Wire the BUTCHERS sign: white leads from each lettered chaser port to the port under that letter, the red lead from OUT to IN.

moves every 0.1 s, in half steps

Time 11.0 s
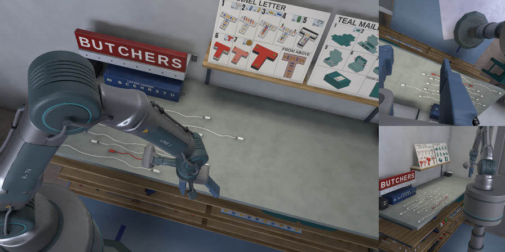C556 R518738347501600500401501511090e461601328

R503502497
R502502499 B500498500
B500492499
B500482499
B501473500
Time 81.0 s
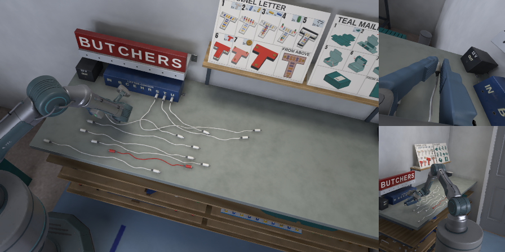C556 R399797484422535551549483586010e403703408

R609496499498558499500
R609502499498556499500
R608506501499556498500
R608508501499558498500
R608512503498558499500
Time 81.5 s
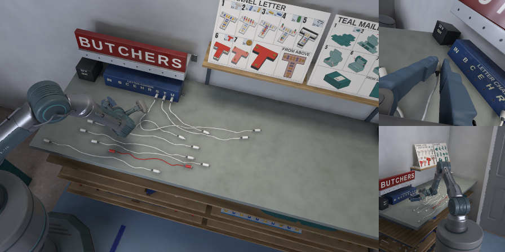C556 R425796485455536582583483553010e407698398

R609514505498558499500
R609516511498556499500
R611520514499558498500
R612524523499558498500
R609526532499556498500
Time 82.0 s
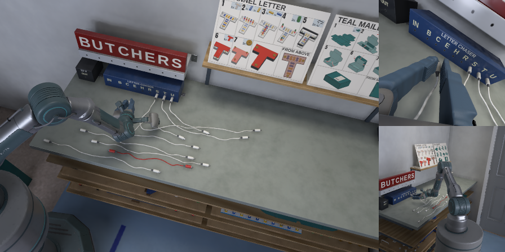C556 R456800488504537593599483502010e408699398

R593526544498550499500
R575526551500544500500
R549522552501530498500
R528518546501518498500
R512510529500508500500
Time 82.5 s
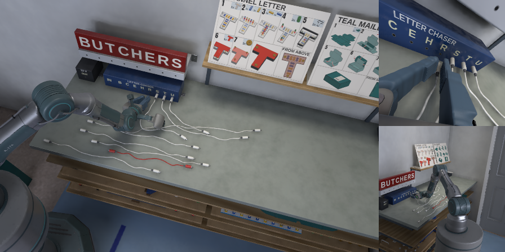C556 R472805499533537587594483472009e406706406

R503504511500504500500
hold
hold
hold
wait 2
R504500507500502500500
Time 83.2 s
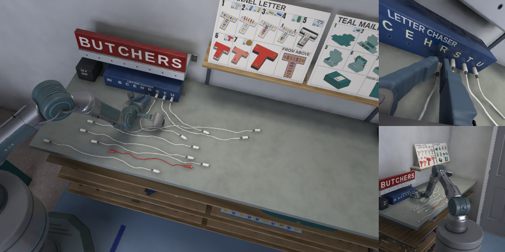C556 R473806501534538586594483470009e406707408

R508498515500504500500
R508498517500504500500
R507500512
R505500512
R503502509
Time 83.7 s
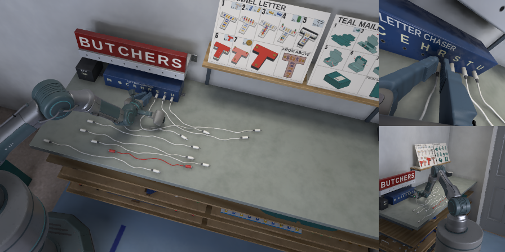C556 R474805504536537585593483468009e405708410

R503502509
R504502507
R503500509
R505500512
R504500514
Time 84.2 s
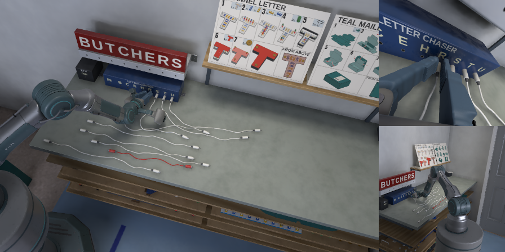C556 R474805506536538585593483468009e405709410

R504500514
R506500516
R506500516502500499500
hold
hold
R503500505
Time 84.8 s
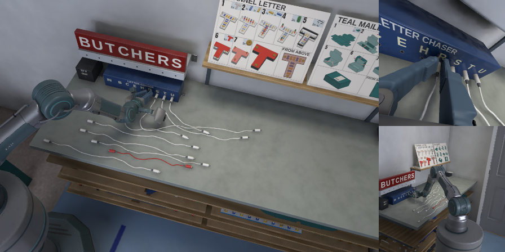C556 R475805507536539585593483468009e405710411

R501500498504500499510
hold
R501500498
hold
R501502498500500500500
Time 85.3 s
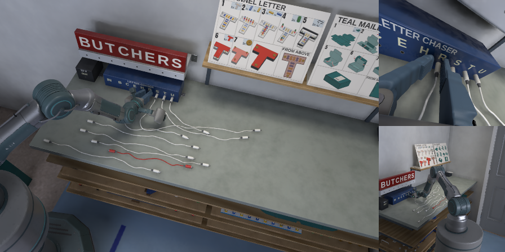C556 R474805507536537585593483468019e405710411

hold
hold
R498490487
R493478473
R483464458500494500500
R472462452500486500500
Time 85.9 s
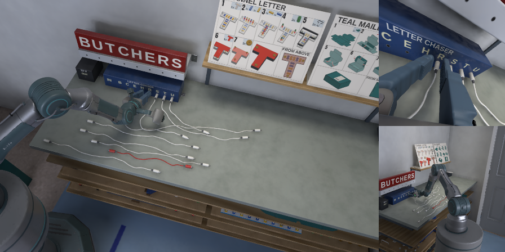C556 R472800502534537586594482470019e404704408

R459460448502472501500
R449466447502460501503
R441474447501450502500
R434480449501444502500
R433486451501442502500
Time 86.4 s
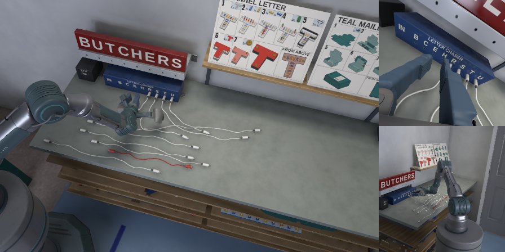C556 R458792489501537593598483506022e407696397

R433490453502442501500
R433494453502442501500
R431498452502442501504
R433502453499442502500
R432502455499442502500
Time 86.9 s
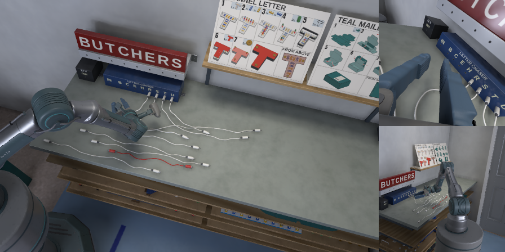C556 R441791478458536583585483551026e412699392

R431506457502442501500
R432510455502444501503
R430514454502444501500
R429518456501444502500
R428526460501444502500
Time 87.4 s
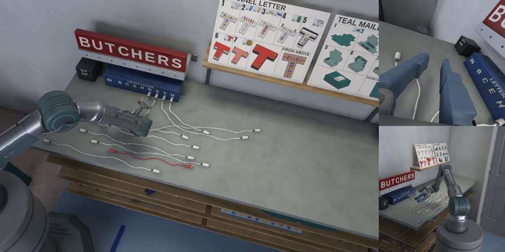C556 R423794468424536555552483584029e413706396

R431532465499446502504
R439536474502452501500
R451538481502462501500
R464538489500474500500
R474532495500484500500
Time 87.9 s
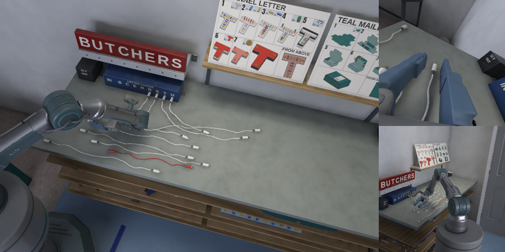C556 R410802463410536527522483596033e412715404

R486522498
hold
hold
hold
R487514502500502500486
R475528507
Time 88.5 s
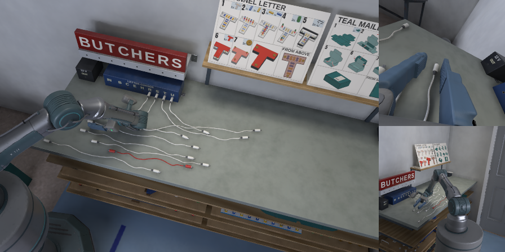C556 R408805463410535526520482596032e412717406

R475534507500502500500
R487528502
R496520499
R501516498
R502510499
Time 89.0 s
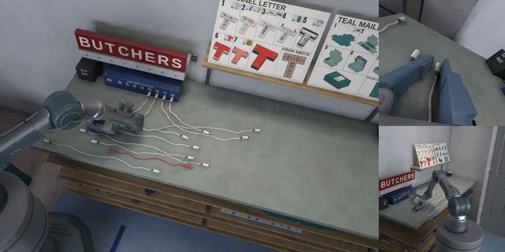C556 R405811465410535526521482596019e411720408

hold
R502510499500500500481
hold
hold
hold
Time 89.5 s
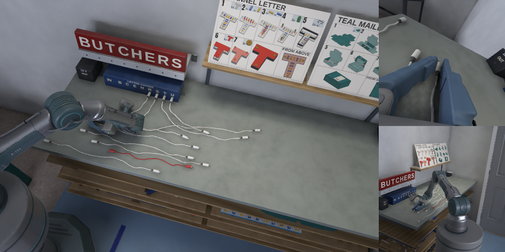C556 R405811464410535526521484596011e412721408

R502506501
hold
hold
hold
R508484500501502498500
R515462500501506498500
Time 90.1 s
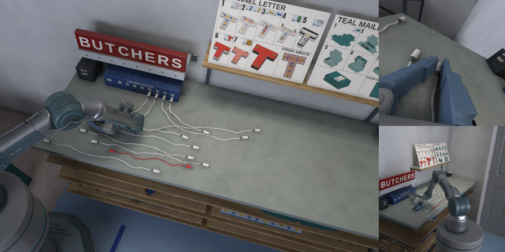C556 R405811465410535526522483596010e411720408

R528444504500518500500
R538446507500532500500
R556452516500544500500
R568460522500552500500
R577474529500554500500
